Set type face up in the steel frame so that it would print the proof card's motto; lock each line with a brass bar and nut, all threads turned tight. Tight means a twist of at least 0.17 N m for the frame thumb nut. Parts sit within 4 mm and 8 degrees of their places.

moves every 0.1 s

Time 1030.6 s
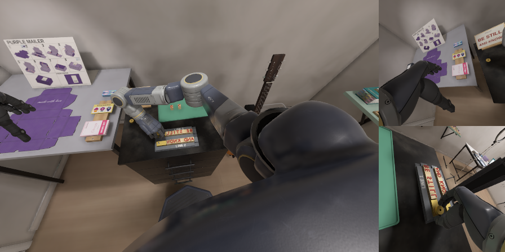C557 R458644332500600500584500446031t515524625i524570626m507570625r490540566l479539560e506575335 L382576302500600500551500414096t515512623i521394624m504394625r487393622l472396602e374568217 E469557

R502500500
hold
Rt500506500i500495500m500495500
hold
Rt500506500i500494500m500495500
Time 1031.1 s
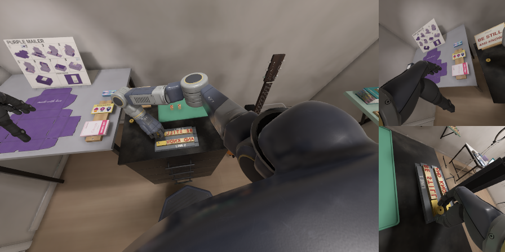C557 R458644332500600500584500445023t515528625i524566626m507566625r490540566l479539560e506575334 L382576302500600500551500414096t515512623i521394624m504394625r487393622l472396602e374568217 E469557

Rt500505500i500494500m500495500
Rt500500499i500494500m500495500
Ri500499499m500498500
Rt501510497i499496498m499497498r500500499l500500499
Rt502519495i499493497m499495497r500500497l501500497
Rt502525492i498489497m499491496
Rr500500497
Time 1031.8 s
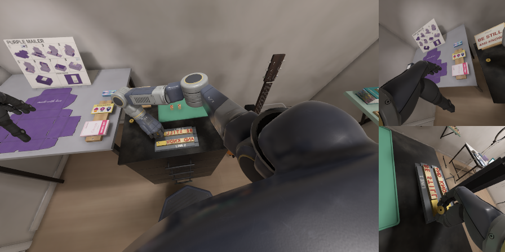C557 R458644332500600500584500445017t516531624i524563625m506563625r490540564l479539557e506575334 L382576302500600500551500414096t515512623i521394624m504394625r487393622l472396602e374568217 E469557

R502499499500506500500t501521493r500500497l501500497
R502499499500516500500i498488496
R502499499500530500500r500500497
R502500499500545501500t503521493r500500497l500500498e528511509
R502500499500554501500
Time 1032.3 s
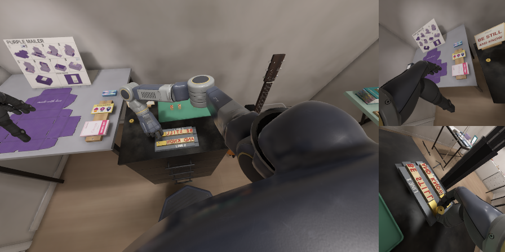C557 R459644332500600500552500414016t514531624i523562625m506562625r491540560l479539554e513578337 L382576302500600500551500414096t515512623i521394624m504394625r487393622l472396602e374568217 E469557

R502500499500557500500e550516508
R502500499500557500500t504522493i499490497r499501498l500501499
R502500499500556500500e557517500
R502500499500557500500
R502500499500557500500t505521493r500501499l500501499e555514490
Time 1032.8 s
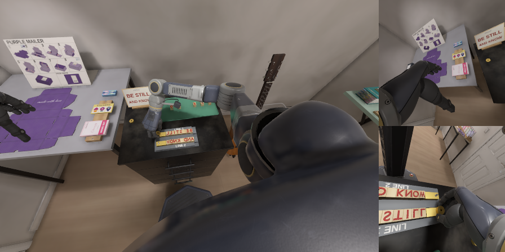C557 R459644332501600500449500414016t513531624i524562625m506563625r490541557l479540552e543587338 L382575302500600500551500414096t515512623i521394624m504394625r487393622l472396602e374568217 E469557

R502500499500554500500
R502500498500551500500
R502500498501548500500i498489496r500501499l500501499e529515484
R502500498501544500500
R502500498501542500500e509520484
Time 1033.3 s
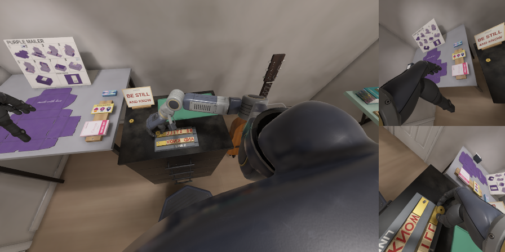C557 R459644332500600499400500492016t513532624i524562625m506563625r490542556l478541551e562594330 L382576302500600500551500414096t515512623i521394624m504394625r487393622l472396602e374568217 E469557

R501501498501544499500
R501500498500547499500
R501500498501549499500t507521493m500490495r500501500
R501500499501553499500
R501500499501554499500e455525486
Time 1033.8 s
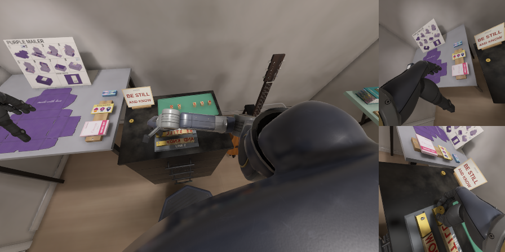C557 R458644331499600499432500573016t514532624i524563625m506563625r490543556l478542551e554611319 L382576302500600500551500414096t515512623i521394624m504394625r487393622l472396602e374568217 E469557

R501500498501544499500
R501500498501531499500
R501500498501517499500
hold
hold
